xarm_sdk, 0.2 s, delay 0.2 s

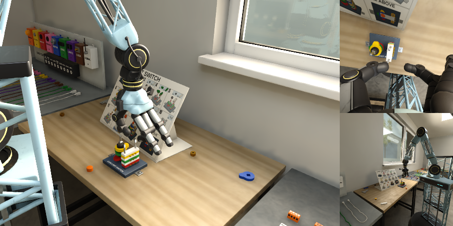R 211 -404 141, 1 0 -100, -86 -51 -1, 36, tips 0 -30 158, 30 124 157, 0 29 160, -30 125 157. Camera -610 -166 636, 83 -37 -43, -39 -92 3
arm.set_servo_cartesian([210.8, -404.4, 140.6, -179.7, -0.3, -59.6])
arm.set_gripper_position(201)
arm.move_thumb(0.0, -30.4, 158.2)
arm.move_index(30.3, 124.0, 157.3)
arm.move_middle(0.0, 28.9, 160.1)
arm.move_ring(-30.3, 124.6, 157.1)

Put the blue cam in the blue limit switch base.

arm.set_servo_cartesian([166.9, -498.2, 116.7, -180.0, 0.1, -36.9])
arm.set_gripper_position(243)
arm.move_thumb(0.0, -34.3, 158.8)
arm.move_index(30.3, 123.8, 157.6)
arm.move_middle(0.0, 31.9, 160.1)
arm.move_ring(-30.3, 124.6, 157.3)
